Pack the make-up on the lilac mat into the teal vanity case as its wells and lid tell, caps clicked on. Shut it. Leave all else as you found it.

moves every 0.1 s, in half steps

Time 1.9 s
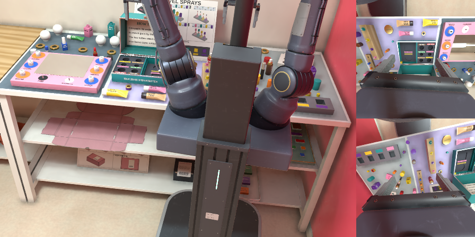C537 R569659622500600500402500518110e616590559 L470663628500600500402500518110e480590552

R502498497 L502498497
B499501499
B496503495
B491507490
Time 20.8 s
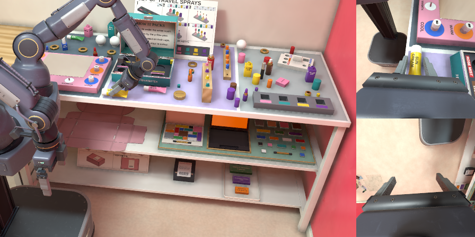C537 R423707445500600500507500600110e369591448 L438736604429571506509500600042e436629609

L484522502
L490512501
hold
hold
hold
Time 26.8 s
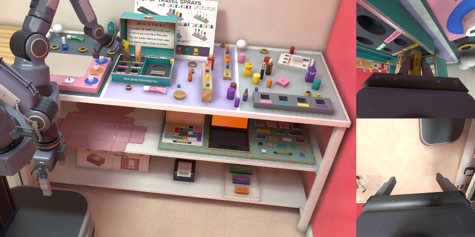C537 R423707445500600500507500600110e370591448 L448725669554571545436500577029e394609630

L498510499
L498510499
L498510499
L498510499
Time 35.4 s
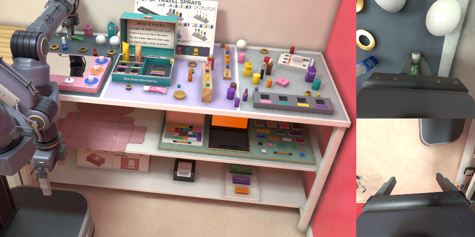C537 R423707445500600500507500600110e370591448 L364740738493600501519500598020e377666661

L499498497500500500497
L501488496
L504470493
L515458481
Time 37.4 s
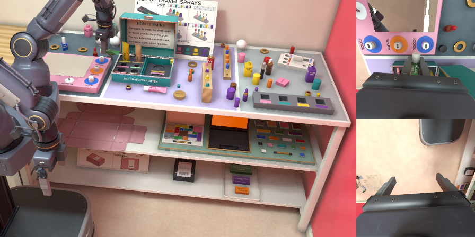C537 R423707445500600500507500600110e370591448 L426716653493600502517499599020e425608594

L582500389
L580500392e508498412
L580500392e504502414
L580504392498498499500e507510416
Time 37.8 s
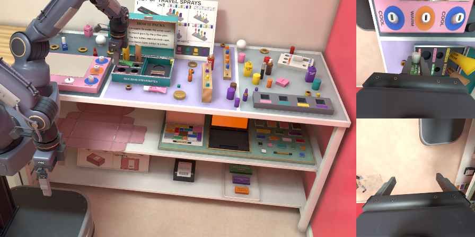C537 R423707445500600500507500600110e370591448 L444716630493600502517499599020e427608574

L576526395e516526424
L571550403e526540438
L560570420e534548455
L552580431
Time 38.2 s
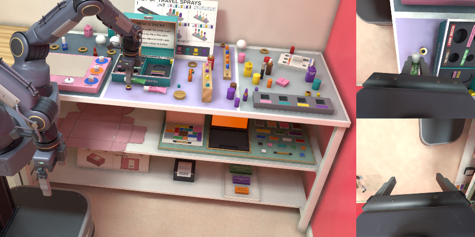C537 R423707445500600500507500600110e369591448 L459728610493600502516499599020e432616560

L531570456
L517552478
L504528493
L500510500
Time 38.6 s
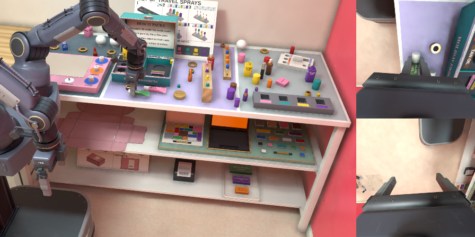C537 R423707445500600500507500600110e369591448 L462738605493600501516500599020e437624557

hold
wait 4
L498498503
hold
hold
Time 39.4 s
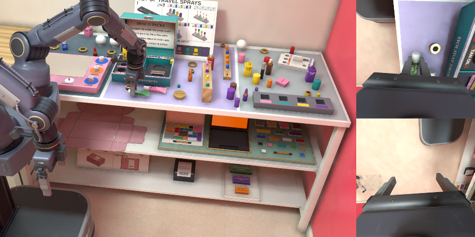C537 R423707445500600500507500600110e369591448 L462738606494600501516500599020e438623558

hold
L499500502
L498504499
L498508499
L497510501
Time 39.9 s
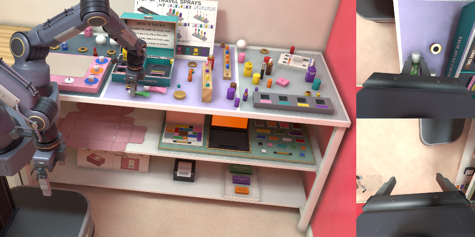C537 R423707445500600500507500600110e369591448 L462739606493600501516500599020e438624558

L497510501
L498508499
L498506499
L497498501
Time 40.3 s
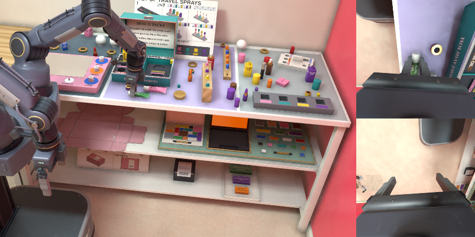C537 R423707445500600500507500600110e369591448 L462740606493600501516500599020e439625558

hold
hold
L500500500
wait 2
L498498499500500500512
hold
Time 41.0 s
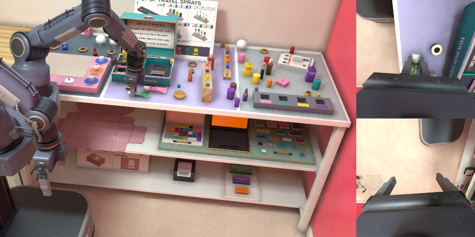C537 R423707445500600500507500600110e369591448 L462740606493600501516500599020e439625558

hold
L499500502
hold
hold
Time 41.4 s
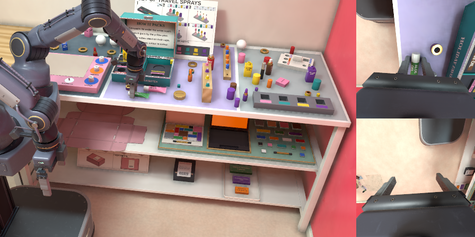C537 R423707445500600500507500600110e369591448 L462740606493600501516500599032e439625558

L497494501
L500480500
L502464501499500502500
L504450501499500504500
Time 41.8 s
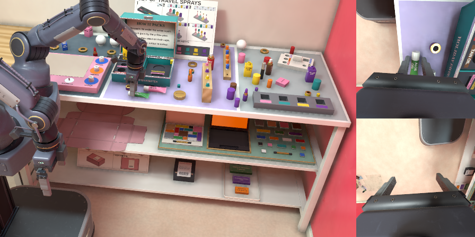C537 R423707445500600500507500600110e369591448 L462736606493600501516500599032e437623557

L511446498501500513500
L519452496505500532500
L529462495508500550500
L534472496509500559500
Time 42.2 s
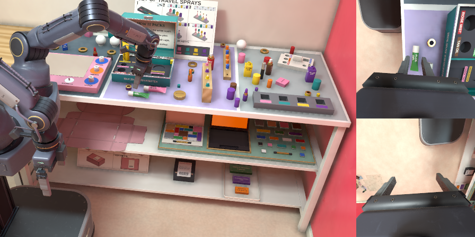C537 R423707445500600500507500600110e369591448 L467726605472596504516500599032e439629552

L534478496510500562500e556610513
L531480496509500559500e553618528
L525486495506500552500
L509500497504500534500
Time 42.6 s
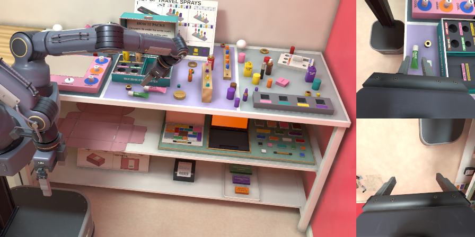C537 R423707445500600500507500600110e369591448 L474722604436576510516500599032e450651557

L497512501502500518500
L494510501
hold
hold
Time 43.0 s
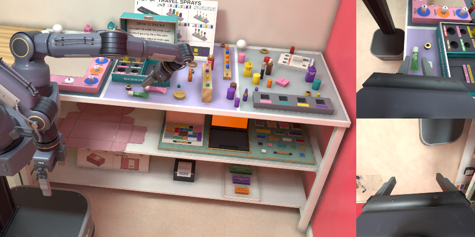C537 R423707445500600500507500600110e369591448 L474723604430570511516500599032e451656559

L492514502
L481528504
L473542504
L471546505
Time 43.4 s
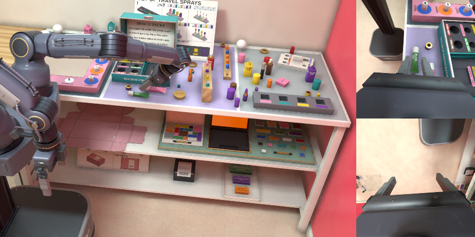C537 R423707445500600500507500600110e369591448 L471729604430570511516500599032e451658558

L473542504
L478536505499500497500
L483528503
L484522502
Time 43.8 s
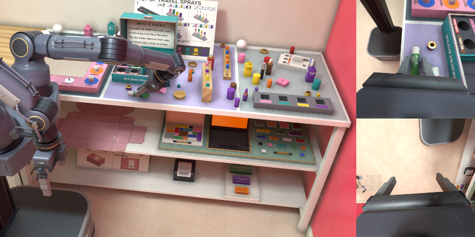C537 R423707445500600500507500600110e369591448 L466737605431571511516500599032e451660556

L490512501
hold
L499498502
hold
L499498502500500500497
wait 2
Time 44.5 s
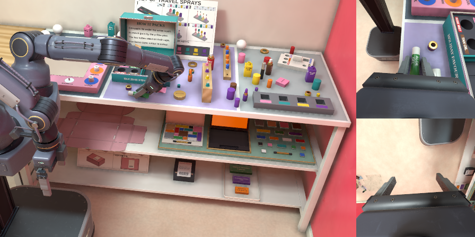C537 R423707445500600500507500600110e369591448 L465739605431571511516500599032e451661556

hold
L497500501500500500497
hold
L498498499500500500497
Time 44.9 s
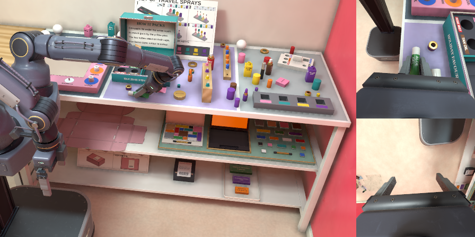C537 R423707445500600500507500600110e369591448 L465739605430571511516500599026e451661555

L500498500
L499498502500500500497
hold
L497500501500500500497
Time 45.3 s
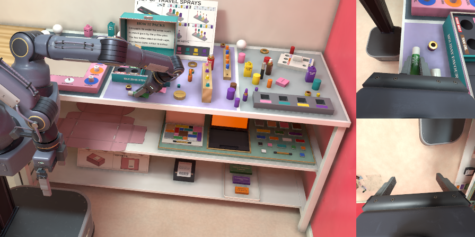C537 R423707445500600500507500600110e369591448 L465739605430571511516500599021e451661556

hold
L498496499
L499482502501500498497
L498462506500498493500
L496442521497492479500
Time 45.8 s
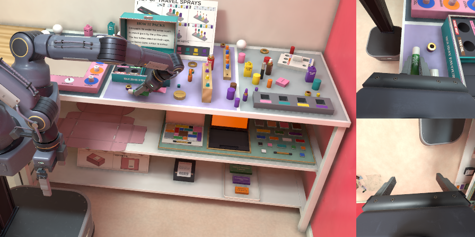C537 R423707445500600500507500600110e369591448 L465735605432572511516500599020e450658555

L495426540495484461500
L494420553496480447500e468378520
L494424561498478441500
L495442562499478440500
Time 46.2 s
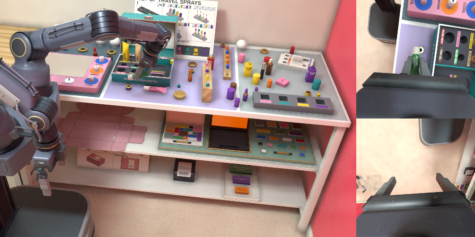C537 R423707445500600500507500600110e369591448 L464719616460592501502500600020e444634558

L497460563502478439500
L496478564506478439500
L497490567508476441500
L497498570511478440500
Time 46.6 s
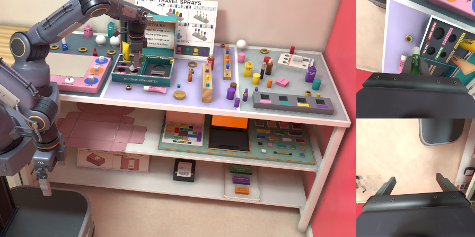C537 R423707445500600500507500600110e369591448 L464714629504600501485500599020e435617566

L497500570512478438500
L495502566514478442500
L494506563515480448500
L495506554516482458500e444470600
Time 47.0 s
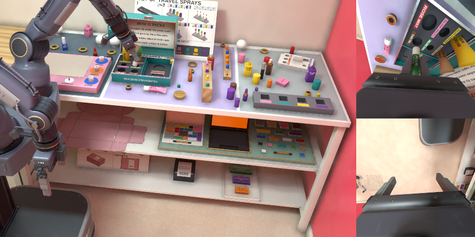C537 R423707445500600500507500600110e369591448 L463715643544589513470501595020e423605585

L493506548515484462500e476494570
L493506543516486465500
L496512538513488473500e537536520
L497518527510492481500e538538518
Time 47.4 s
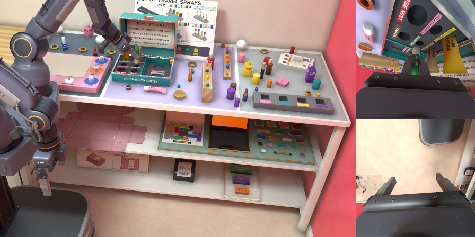C537 R423707445500600500507500600110e370591448 L462717653561574527460500591020e423608596

L496516514e526528512
hold
L500498500501500498500
hold
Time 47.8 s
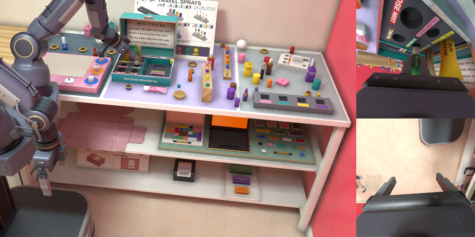C537 R423707445500600500507500600110e369591448 L462720654564571530458500591020e426611597

hold
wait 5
L498500499
L497504498498500499500
L497508498
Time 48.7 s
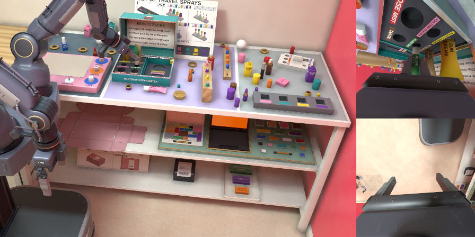C537 R423707445500600500507500600110e369591448 L462720654565570530458500591020e427612597

L497510501
L498510499
L498510499
L498510499
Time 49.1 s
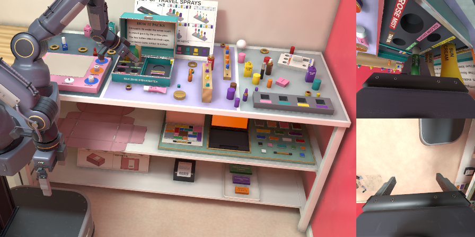C537 R423707445500600500507500600110e369591448 L462723654565570529458500591020e429614598

L498508499
L497508501
L497510501
L500510500
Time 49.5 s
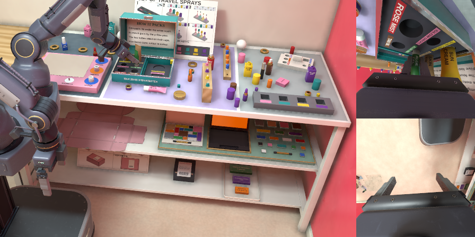C537 R423707445500600500507500600110e369591448 L462725654565570529458500591020e431616599

L500508500
L498508499
L498510499
L498510499
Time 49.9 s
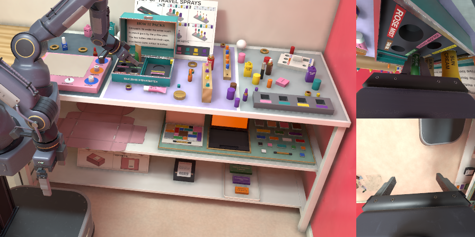C537 R423707445500600500507500600110e369591448 L462727654565570529458500591020e432618599

hold
L498498499
hold
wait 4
L497498501
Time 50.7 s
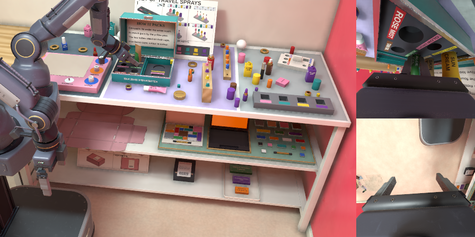C537 R423707445500600500507500600110e369591448 L462728654565570529458500591020e433618599

Le480486523
Le461476541
L497500501e455476547
Le456480545
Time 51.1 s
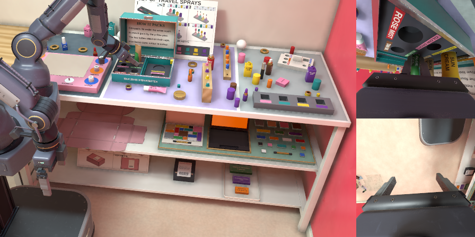C537 R423707445500600500507500600110e369591448 L462728654565570530458500591020e426615606

Le458484542
Le460488539
Le472492527
hold
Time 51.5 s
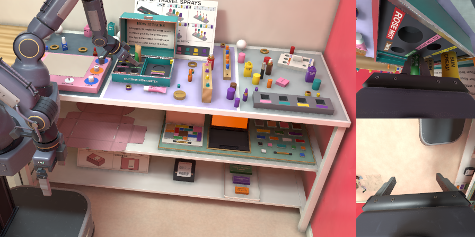C537 R423707445500600500507500600110e370591448 L462728654565570530458500591020e418612614

hold
hold
L498498499500500500515
hold
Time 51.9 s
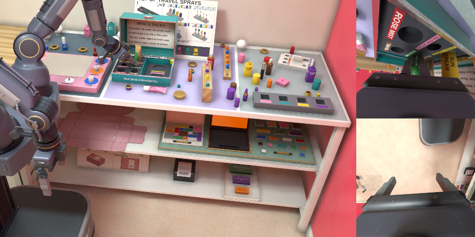C537 R423707445500600500507500600110e370591448 L462728654565570530458500591022e418612614

hold
hold
L495494497
L484482492
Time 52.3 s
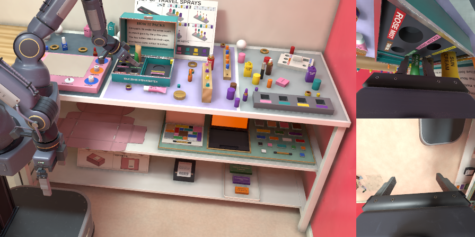C537 R423707445500600500507500600110e370591448 L461727654565570530458500591035e418611614

L474470485
L466462482499500502500
L473464475497504508500
L501478462492510519500
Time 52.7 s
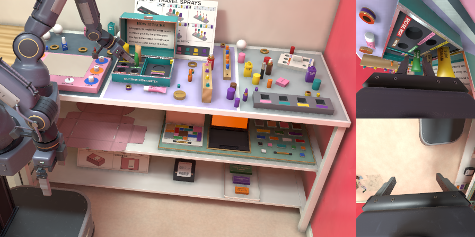C537 R423707445500600500507500600110e370591448 L456720649562574527460500592035e409604612

L521492449487514527500
L526498450487514530500
L518500462491510525500
L514498475496506517500e453508550
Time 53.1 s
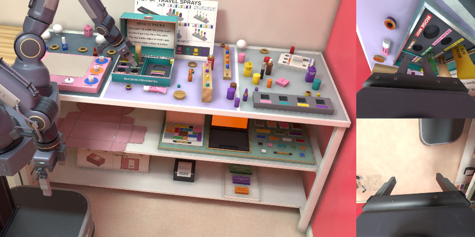C537 R423707445500600500507500600110e370591448 L461720640549586516468500595035e399600614

L510500481497504512500
L511498479497506512500e464522555
L514498475495506511500e481520540
L513498473495506511500
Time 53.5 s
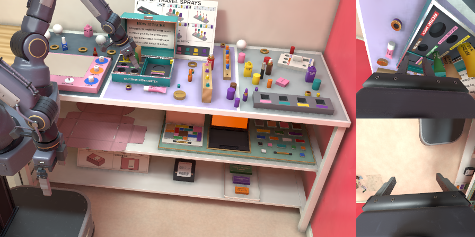C537 R423707445500600500507500600110e370591448 L464720636541590513471499596035e392604624

L513500473495506511500
L509500475495506511500
L511500476495506511500
L513500473496508514500
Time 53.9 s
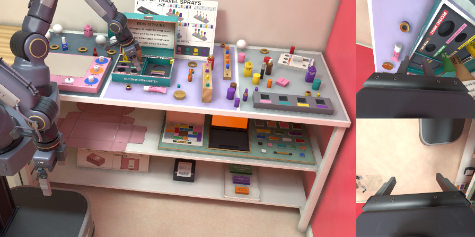C537 R423707445500600500507500600110e370591448 L466720631533594508475500597035e393607627

L529502445495514530500
L547502414490522551500
L561502411490526563500
L560500434493526565500
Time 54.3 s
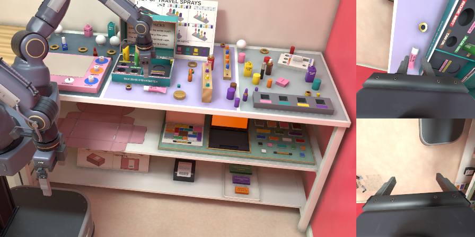C537 R423707445500600500507500600110e370591448 L477721615498600500491500600035e410617629

L554496469497524560500
L548494503499520549500
L541498517501518542500
L525510516502512530500
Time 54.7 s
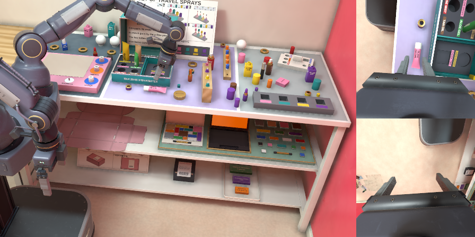C537 R423707445500600500507500600110e369591448 L487721615463593502506501600035e433637621

L511516509502508518500
L500508507
hold
L499498502
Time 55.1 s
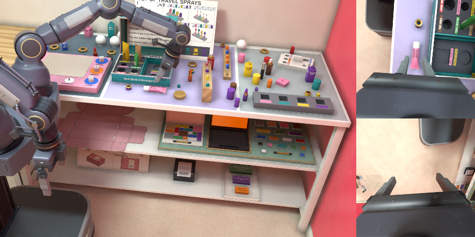C537 R423707445500600500507500600110e369591448 L488722616458591503508500600035e438643618

hold
L497504501
L493516503
L489532502502500501500e501520510
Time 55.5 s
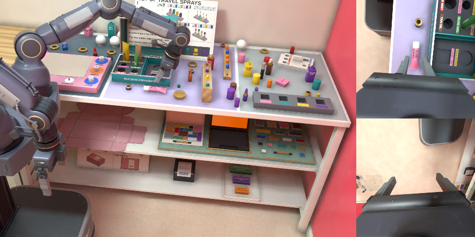C537 R423707445500600500507500600110e369591448 L487725616458591504508500600035e438644618

L486546503
L483550503500500500500
L483544503
L487536501
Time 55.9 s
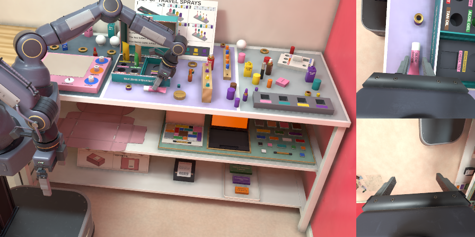C537 R423707445500600500507500600110e369591448 L484735617458591504508500600035e439648620

L490530501
L490522501
hold
L498500499
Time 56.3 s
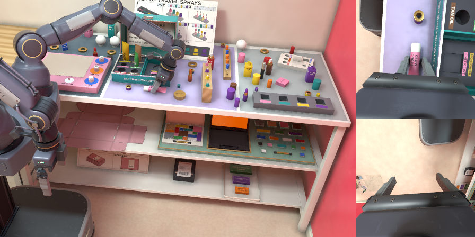C537 R423707445500600500507500600110e369591448 L483739617458591504508500600035e439650621

hold
hold
L498498499500500500497
hold
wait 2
